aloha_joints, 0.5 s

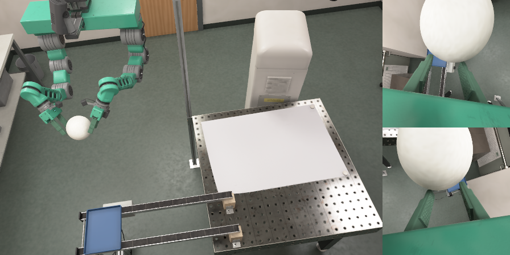R joints -7 21 34 88 80 -139 159, 571 -63 645, 43 49 -76, 87 0 50, 55. L joints -6 -2 82 51 68 -120 141, 570 63 647, 43 -50 -75, -87 0 -50, 55. Torso joints 580. Base. Camera 1432 612 1828, -58 -4 -81, 2 100 -6
[-0.113, -0.040, 1.438, 0.889, 1.181, -2.098, 2.455, 0.53, -0.116, 0.373, 0.589, 1.534, 1.403, -2.420, 2.767, 0.53, 0.580, 0.000, 0.000, 0.000]

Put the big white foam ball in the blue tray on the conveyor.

[-0.116, -0.040, 1.436, 0.889, 1.181, -2.093, 2.453, 0.53, -0.117, 0.372, 0.586, 1.537, 1.400, -2.410, 2.763, 0.53, 0.580, 0.024, -0.009, 0.016]
